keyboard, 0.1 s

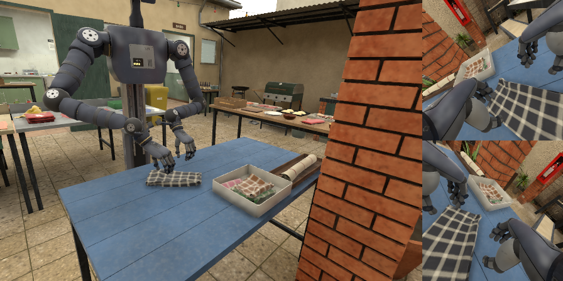R -188 427 847, 7 99 8, 97 -5 -24, 42, tips 15 18 125, 21 75 126, 4 75 125, -12 76 122, -28 78 109. L -123 427 984, -2 99 -12, -80 6 59, 42, tips 15 -18 125, 21 -75 125, 4 -75 126, -13 -76 121, -27 -78 109. Base. Camera 529, 1 32 95, 100 -4 0

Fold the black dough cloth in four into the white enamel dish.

R> d2 w2 q3 L> a3 r1 w3 q2
